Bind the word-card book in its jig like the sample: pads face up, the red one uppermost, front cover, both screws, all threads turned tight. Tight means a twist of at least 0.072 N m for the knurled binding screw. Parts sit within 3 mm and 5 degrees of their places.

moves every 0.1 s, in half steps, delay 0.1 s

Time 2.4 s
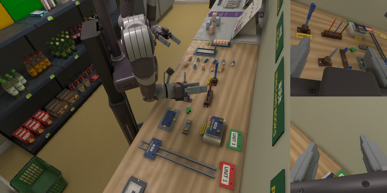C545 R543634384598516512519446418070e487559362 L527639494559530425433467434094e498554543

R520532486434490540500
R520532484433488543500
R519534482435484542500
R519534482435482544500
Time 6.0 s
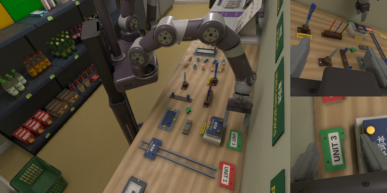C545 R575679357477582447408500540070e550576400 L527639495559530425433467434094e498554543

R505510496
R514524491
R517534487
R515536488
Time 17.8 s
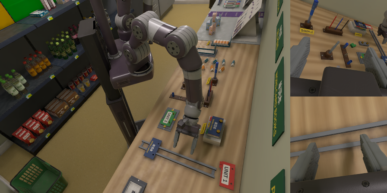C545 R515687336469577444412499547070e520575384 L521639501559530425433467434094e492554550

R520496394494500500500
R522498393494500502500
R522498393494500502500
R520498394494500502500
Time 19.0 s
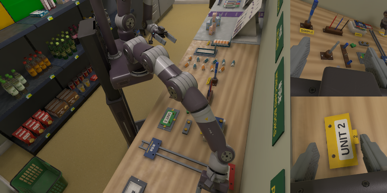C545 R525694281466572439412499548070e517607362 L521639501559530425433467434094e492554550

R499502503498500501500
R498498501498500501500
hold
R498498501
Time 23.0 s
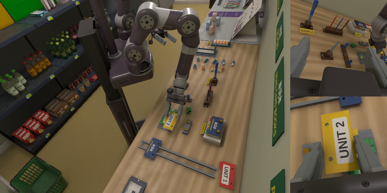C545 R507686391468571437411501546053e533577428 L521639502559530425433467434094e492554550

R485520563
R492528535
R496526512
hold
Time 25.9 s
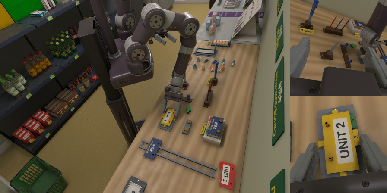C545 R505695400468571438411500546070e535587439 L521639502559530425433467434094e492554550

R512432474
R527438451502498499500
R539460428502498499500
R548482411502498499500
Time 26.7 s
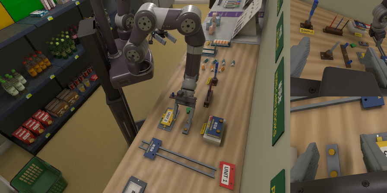C545 R520682374469574440411499545070e532571413 L521639502559530425433467434094e492554550

R554500407503496497500
R554500407
R554500407501498497500
R553500407503496497500
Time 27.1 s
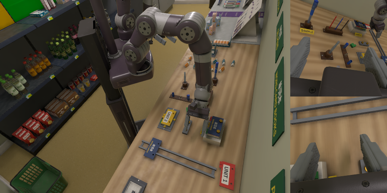C545 R531683354471575441410499543070e531572399 L521639502559530425433467434094e492554550

R553500407503496497500
R553500407503496497500
R554500407
R554502407501498497500
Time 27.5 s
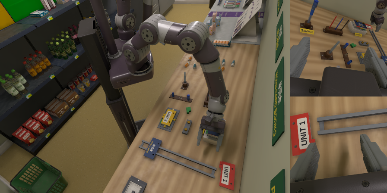C545 R542683335473577443409499542070e532576389 L521639502559530425433467434094e492554550

R554504407503498497500
R548520418503496497500
R537544435
R523554459
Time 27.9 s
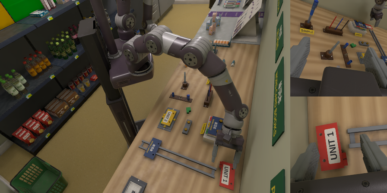C545 R553686317474579444409499541070e533586380 L521639501559530425433467434094e492554550

R512548481
R504530494
R499512498499498498500
R498502501
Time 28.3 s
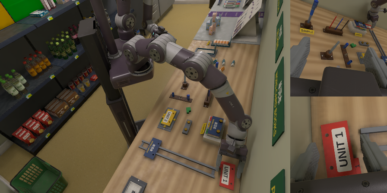C545 R555695313475579444408499540070e534599377 L521639501559530425433467434094e492554550

hold
hold
R500506494500500500494
R501514487
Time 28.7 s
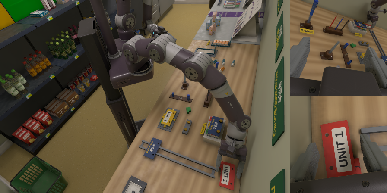C545 R555695313475579444408500540067e534599377 L521639501559530425433467434094e492554550

R498522490
R498520494499500498500
R497512499
hold
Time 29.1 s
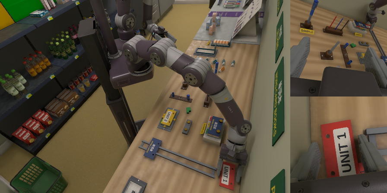C545 R556700311475579444408500540064e533605376 L521639501559530425433467434094e492554550

hold
R499498503500500500484
hold
hold
hold
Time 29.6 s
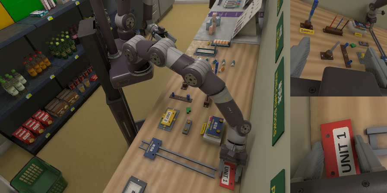C545 R556700311476579444408500540053e533606377 L521639501559530425433467434094e492554550

R496494501
R496476501500500500492
R497452503
R492426512
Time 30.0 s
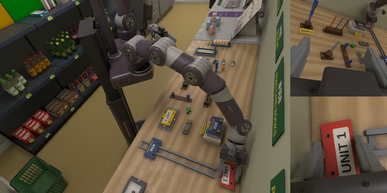C545 R556697311476579444408500540053e533604376 L521639501559530425433467434094e492554550

R481410524
R466412547
R453428569501504502500
R444454583
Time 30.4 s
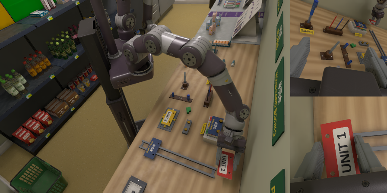C545 R550679320476579443408501540053e531580381 L521639501559530425433467434094e492554550

R439478592501504502500
R435494595
R434500598501504502500
R434502598
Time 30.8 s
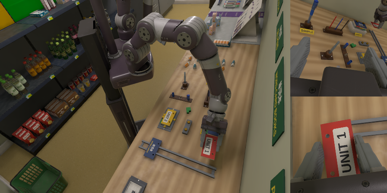C545 R538677339475579444409500541053e528569390 L521639501559530425433467434094e492554550

R434504598500504500500
R434504598500504500500
R436502597501504502500
R435502595503504501500
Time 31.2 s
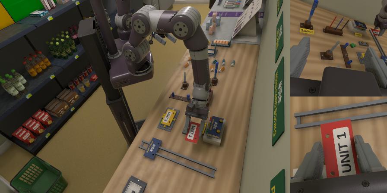C545 R527678356474579444410501543053e526566397 L521639502559530425433467434094e492554550

R435504595
R435504595500504500500
R435504595
R437510592501504502500e512508566 Le499500498
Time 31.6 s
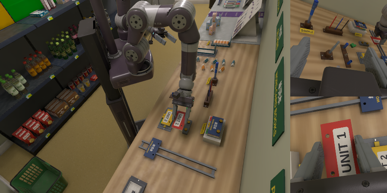C545 R514678376473579445411501545053e525564409 L521639502559530425433467434094e492554550

R441518587e515520569
R451538568e518542559
R466554547502502499500 Le506500504
R481554524
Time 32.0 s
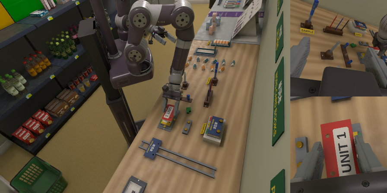C545 R503684392472579445411500546053e527569423 L521639502559530425433467434094e491554550

R492544512
R495524504
R498508501
hold
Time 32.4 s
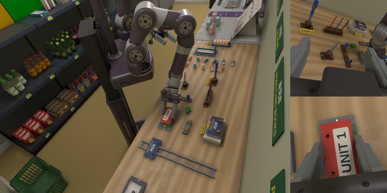C545 R502692395471579446412500547053e529578426 L521639502559530425433467434094e492554551

hold
hold
R500502500
R500504500
R497506499
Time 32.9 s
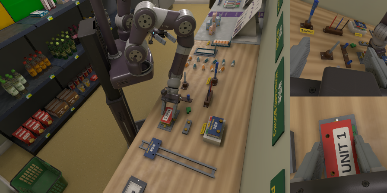C545 R502692395472579446412500547053e530579426 L521639502559530425433467434094e492554551

R497508499
R498508501
R498508501
R500508500
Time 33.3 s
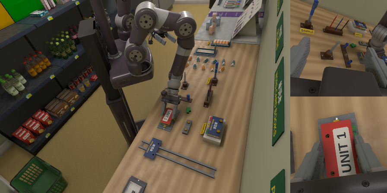C545 R502694395472579446412500547053e530580426 L521639502559530425433467434094e492554551

R497508499
hold
R498500501
hold
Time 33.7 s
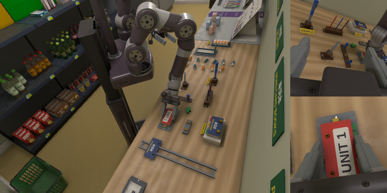C545 R502696394472579446412500547053e530582426 L521639502559530425433467434094e492554551

hold
R497500499500500500517
hold
hold
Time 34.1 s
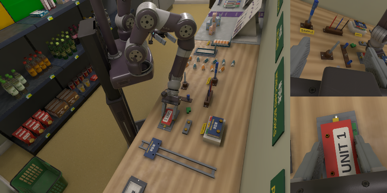C545 R502696395472579446412500547067e530582426 L521639502559530425433467434094e492554551

R500498500
R500496500
R498480501
R496462495
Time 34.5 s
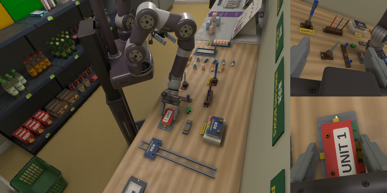C545 R502694395472579446412500547070e530581426 L521639502559530425433467434094e492554551

R489450472
R482450447
R473468423
R463490409
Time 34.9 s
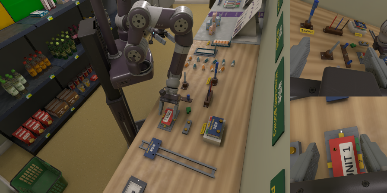C545 R499685385472579446411500547070e523571414 L521639502559530425433467434094e492554551

R455502404
R449504406498502501500
R443504412
R438504416
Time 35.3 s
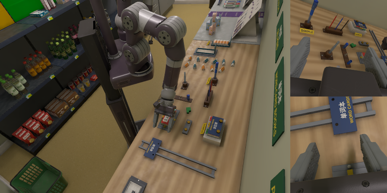C545 R489686365471579447412500547070e509572393 L521639502559530425433467434094e492554551

R438510427
R442518438
R462526461500500500500
R482528481
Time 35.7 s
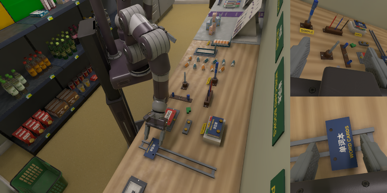C545 R478689352471579446412500547070e498574384 L521639502559530425433467434094e492554551

R494520496
hold
hold
hold
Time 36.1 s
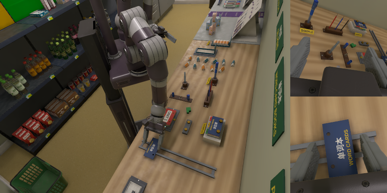C545 R477693351471579446412500547070e495578381 L521639501559530425433467434094e492554551

R497508493
R496518484
R495522487
R498520494
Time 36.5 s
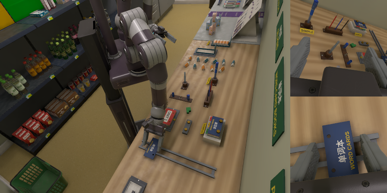C545 R477695349471579446412500548070e495580380 L521639502559530425433467434094e492554551

hold
hold
R501498502
R501500502500500500478
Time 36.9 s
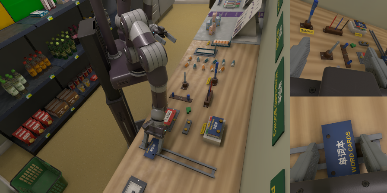C545 R476698349471579446412500547070e494583379 L521639501559530425433467434094e492554551

hold
hold
R498498501
R498494501
R500478500499500498492
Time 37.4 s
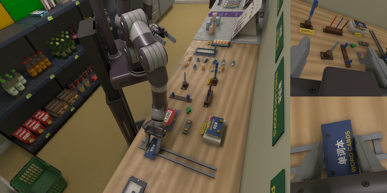C545 R477698349471579446412500547053e495583379 L521639501559530425433467434094e492554551

R504460505
R521450526500500500500
R543452550
R557470571
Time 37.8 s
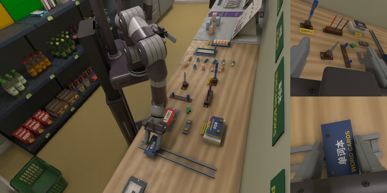C545 R478691351472579446412501547053e496576382 L521639501559530425433467434094e492554551

R562488584
R560498591
R555500595500500500500
R548500599500500500500
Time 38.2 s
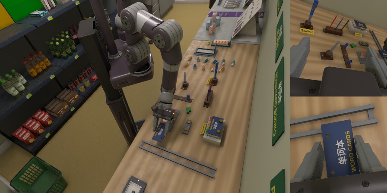C545 R491687367471579446412500547053e512572396 L521639502559530425433467434094e492554551

R540500600
R530506591
R522514575
R512522549
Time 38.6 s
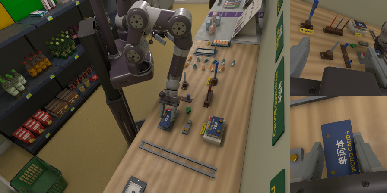C545 R500687387471579445412501547053e525573418 L521639502559530425433467434094e492554551

R505528524
R501520508
R498508501
hold
